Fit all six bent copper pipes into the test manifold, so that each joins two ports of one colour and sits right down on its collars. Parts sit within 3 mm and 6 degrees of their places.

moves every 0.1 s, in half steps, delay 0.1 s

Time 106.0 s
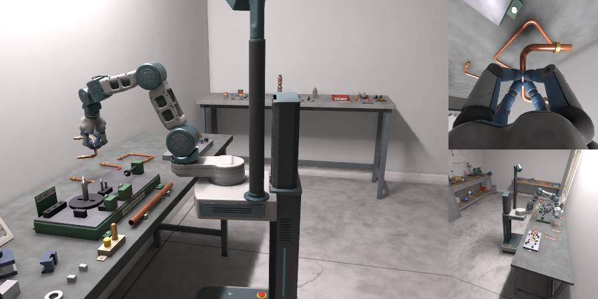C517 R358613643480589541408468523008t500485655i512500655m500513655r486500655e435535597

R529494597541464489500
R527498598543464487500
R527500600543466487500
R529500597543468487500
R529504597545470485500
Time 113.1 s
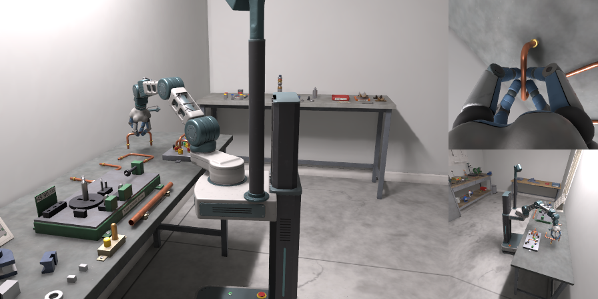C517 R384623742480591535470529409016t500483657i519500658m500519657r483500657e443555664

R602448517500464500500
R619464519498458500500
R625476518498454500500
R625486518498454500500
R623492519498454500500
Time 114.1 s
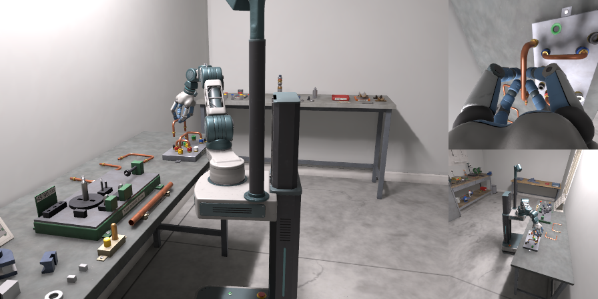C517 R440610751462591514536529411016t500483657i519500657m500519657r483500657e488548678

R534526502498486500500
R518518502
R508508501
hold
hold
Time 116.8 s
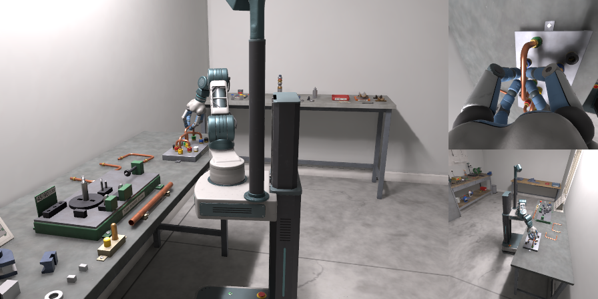C517 R451621753461591512544531416016t500483657i518500658m500519657r483500657e494549680

Ri480499489m502483491r516499492
Ri480499489m502483491r516498492
Ri480498489m502483491r516498492
R500502500i480498489m502483491r516498492
Rt500509496i485499492m502487493r512499494
R500500500t500503499i495500498m501496498r504500498
Rt500499500i501500500m500501500r499500500
R502498500t500497500i503500500m500503500r497500500
R504494500t500495500i505500500m500505500r495500500
R510478497t500490499i509500499m500509500r491500500
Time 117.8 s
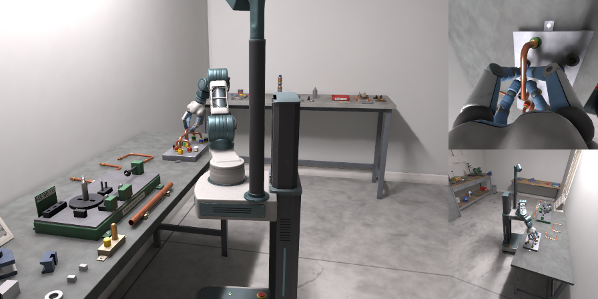C517 R451623753461591513544531416021t500481658i521500658m500521657r481500657e493549680

R515458494m500509500r492500500
R517444494t500495500i504500499m500503500r495500500
R513444494t500499500r499500500
R508464497i499500500
Rt500501500
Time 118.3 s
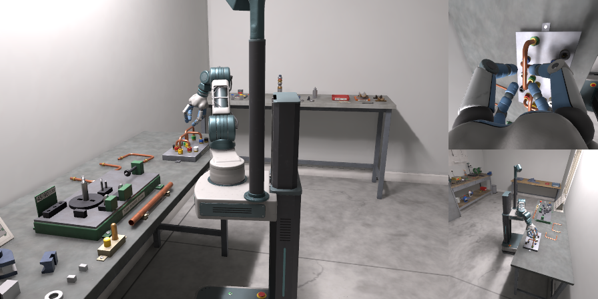C517 R455612752461591513544531416038t500472657i528500657m500528657r472500657e496548679

hold
hold
R478500486496516502500
R457498473492534503500
R435498461490546503500
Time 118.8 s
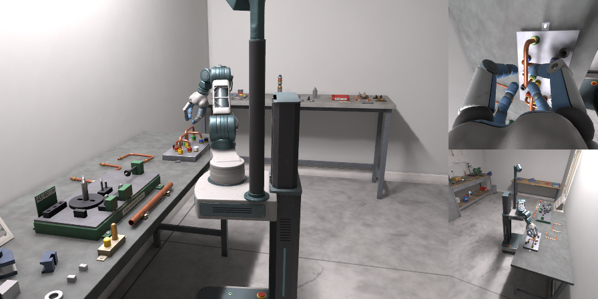C517 R454611751460591513540530413036t500472657i528500657m500528657r473500657e496547677

R429500458488552503500
R427502456486554504500
R425500454487556506500
R425502454489556507500
R427504456489556509500
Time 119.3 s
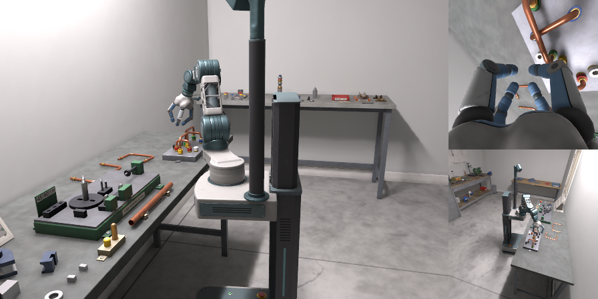C517 R435611740465591521494520402036t500472657i528500657m500527657r473500657e482538662

R425506456489556509500
R425508456491556509500
R425512454491554511500
R425516454489554513500
R427520456489554513500
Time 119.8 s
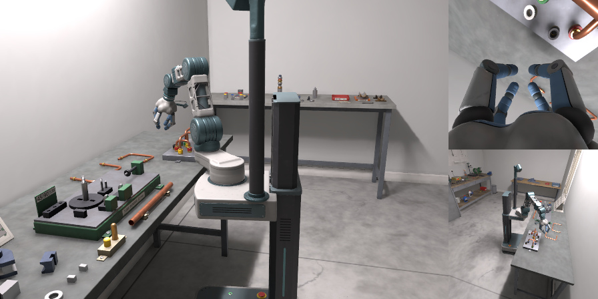C517 R415613728469590530444508417036t500473657i528500657m500527657r473500657e470534649

R427528458488554515500
R431542459486550516500
R442556466488542515500
R463564478493526511500
R485560490496512504500
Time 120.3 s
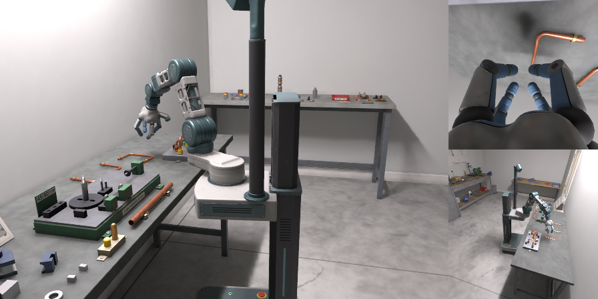C517 R396623717471590533413490452036t500473657i528500657m500527657r473500657e457536644

R496538498
R498518500
R500504498500500500500
hold
hold
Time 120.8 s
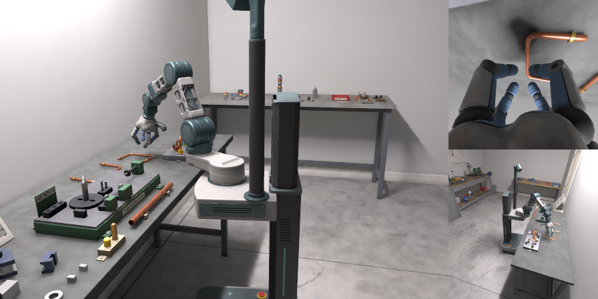C517 R394632716471590533411487457036t500473657i528500657m500527657r473500657e453538646

hold
R494508505491500493500
R491516507480500484500
R487526509474500479500
R485528510471500475500
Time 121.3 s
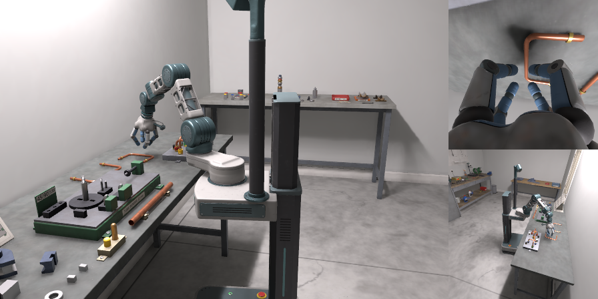C517 R393634717479595524410490458036t500473657i528500657m500527657r473500657e450541650

R487530509473500475500
R487534509476500479500
R491538507480500482500
R492542505485500488500
R494540503
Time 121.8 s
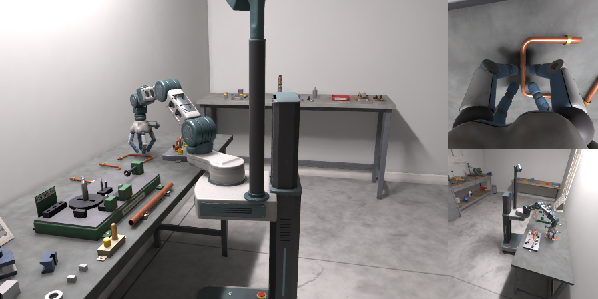C517 R391644718499600502409499460036t500473657i528500657m500527657r473500657e438559663

R498532502498500498500
R500516500
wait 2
Rt500504500i496500500m500496500r504500500
hold
Rt500504500i496500500
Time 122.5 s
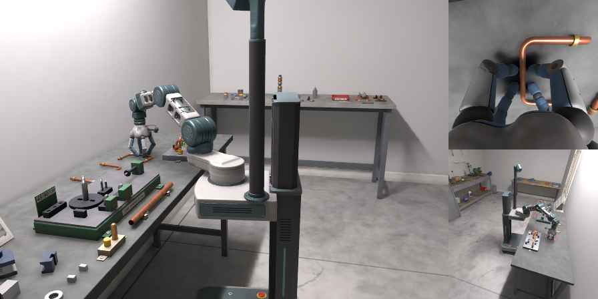C517 R390649719500600500408500460034t500473657i527500657m500527657r474500657e436565666

Rt500504500i496500500m500496500r504500500
Rt500504500i496500500
Rt500504500i496500500m500496500r504500500
Rt500504500i496500500m500496500r504500500
Rt500504500i496500500
Rt500499500i496500500m500496500r504500500
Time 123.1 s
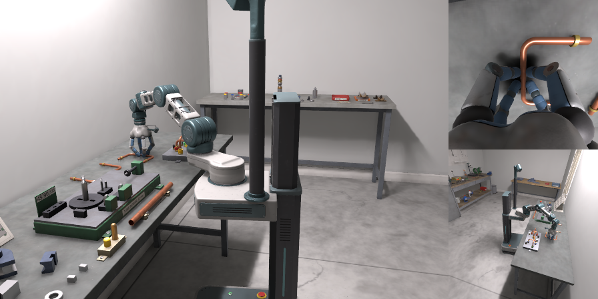C517 R390649719500600500408500460020t500481657i520500657m500520657r481500657e436565666

Rt500504498i493500497m500493497r507500497
Rt500515492i477500487m500477487r522500487
Rt500525485i465500475m500465475r535500475
Rt500524485i465500474m500466475r535500474
Rt500519488i471500479m500471479r530500479
Ri470500478m500470478r530500478
Rt500520487i469500477m500469477r531500477
Rt500521486i468500476m500468476r532500476
Ri467500475m500468475r533500475
R500494500
R500476500
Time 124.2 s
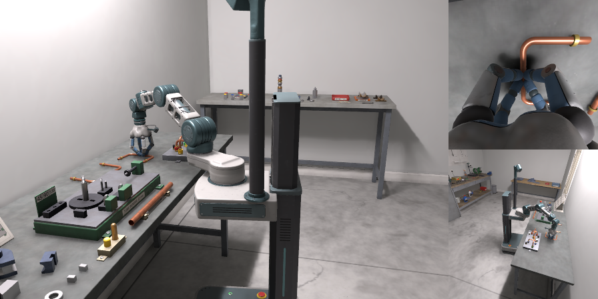C517 R390648719500600499409500460008t500486655i513500655m500514655r486500655e436565666

R500448500t500522485i467500474m500467474r533500474
R500426498500498502500
R495414494501492506500
R491408491499486510500
R489416489500484514500
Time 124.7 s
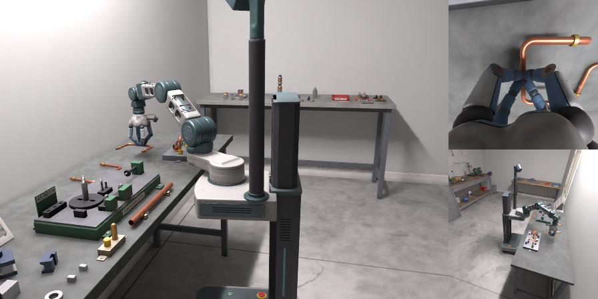C517 R389632718497600500410497456008t500486655i513500655m500514655r486500655e438560664

R489436489500484514500
R489454487500482514500
R491468487500482514500e526516537
R488470483500476518500e529508527
R483466478501468526500e533486508
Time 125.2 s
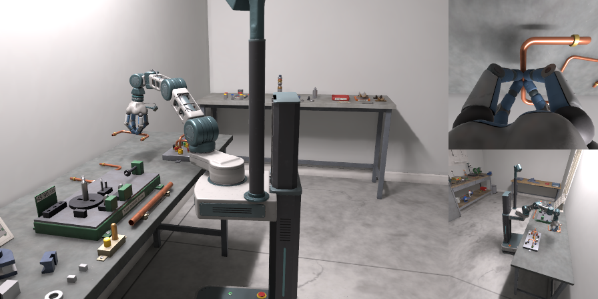C517 R385616715485599500420488442008t500486655i513500655m500514655r486500655e444558668

R476462466504462532500e537456488
R474468467505462532500e539446470
R475476473510462533500
R471480473514460535500
R471482471516460536500
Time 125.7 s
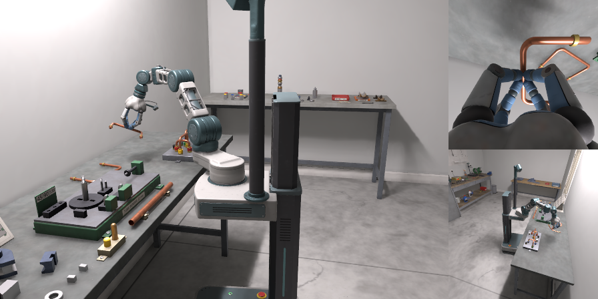C517 R378608708459591496450474417008t500486655i513500655m500514655r486500655e453548664

R470486469518462538500
R468490469522464538500
R469494471524464538500
R469498471526466537500
R469502471528468537500
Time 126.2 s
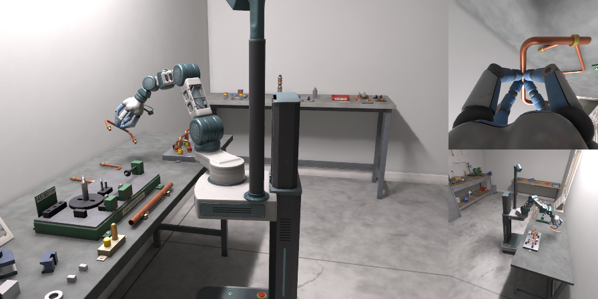C517 R369605700432573494490482402008t500486655i513500655m500514655r486500655e460541659

R468504469530470537500
R466506469532474539500
R467510473532476539500
R467514471534478538500
R467518471534480538500
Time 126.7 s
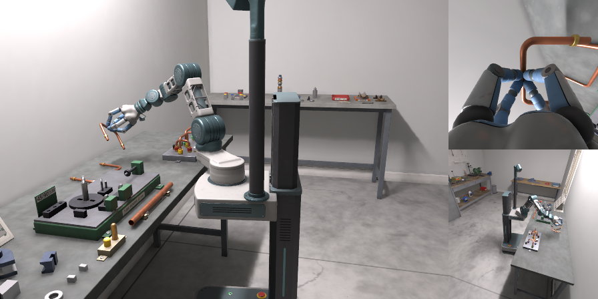C517 R359606692413548492517514402008t500486655i513500655m500514655r486500655e461541659

R466518469536484536500
R469522473536488534500
R471524475534490532500
R476522483527492529500
R483518488520494520500e487542526
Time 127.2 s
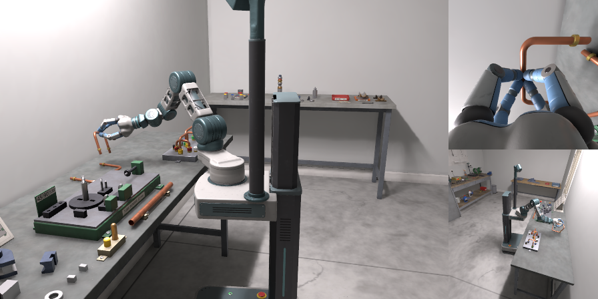C517 R350611685403521491519550415008t500486655i513500655m500514655r486500655e455550666

R487516491513498513500e504540518
R489514491511498513500e513544513
R489518489513498513500e517552506
R489526487516498514500e516566502
R489536487514498515500e514576498
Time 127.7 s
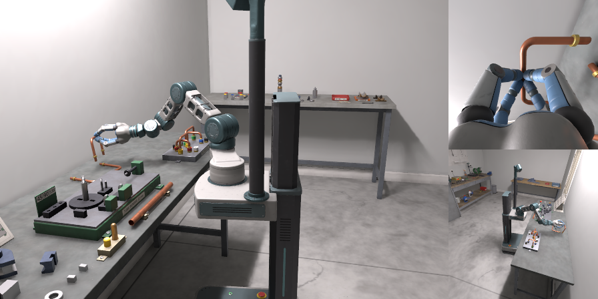C517 R346615682401509490513564424008t500486655i513500655m500514655r486500655e455562671

R489548489511500511500e508584497
R493550493509500507500e510574495
R498540496e506552497
R502526500e502532502
R500512500
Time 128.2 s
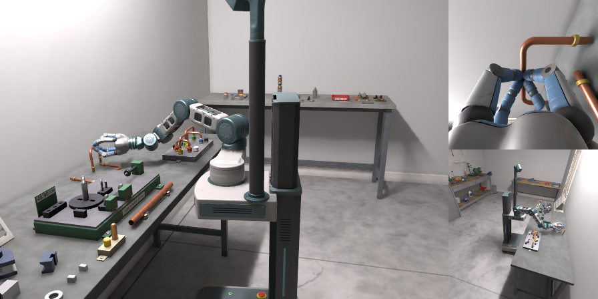C517 R344626680401502490508571430008t500486655i513500655m500514655r486500655e457581670

R500504498500500500500
hold
R500504500
R502504500t500518488i470500478m500471478r530500478
R506504501t500504496i488500491m500488491r512500491
R510504501t500488502i510500501m500510501r490500501
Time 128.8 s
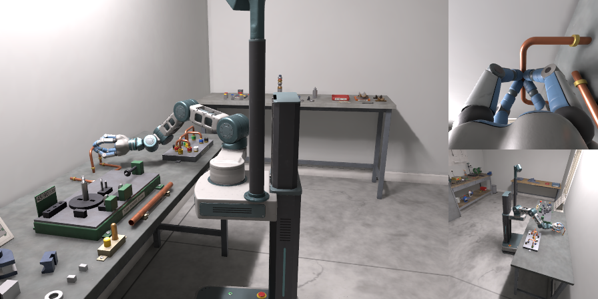C517 R344627680400501490508571430008t500486655i513500655m500514655r486500655e457583670

R512504501t500481503i519500503m500519503r481500503
R512504501t500480504i522500504m500522504r479500504e514504498
R510500501t500490502i514500503m500514503r486500503e516504496
R510496501501500494500i505500501m500505501r495500501e515490494
R508492501502498484500t500501500e519466490
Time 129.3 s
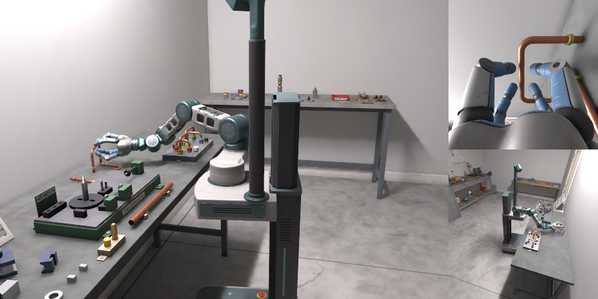C517 R347627680400502490508571430047t500466658i532500657m500532657r467500658e460583670

R506488501503496470500r501500500e521446486
R502484502506496459500
R500484500507496453500
R496484498505498451500
R494484501505500451500
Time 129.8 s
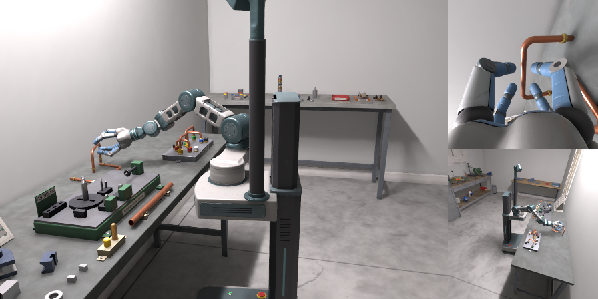C517 R349625680405530488530568433046t500467658i533500658m500533658r467500658e464569666

R492486501507500453500
R490490499507500455500
R490492497505500457500
R490494497505500457500
R488496497506500459500
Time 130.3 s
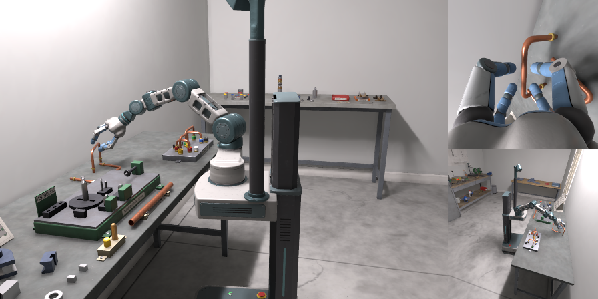C517 R347623680426566490556553436046t500467658i533500658m500533657r467500658e457558661

R486500498506500459500
R486504498506500461500
R486510498506500467500
R488514497505500475500
R492512499502500484500
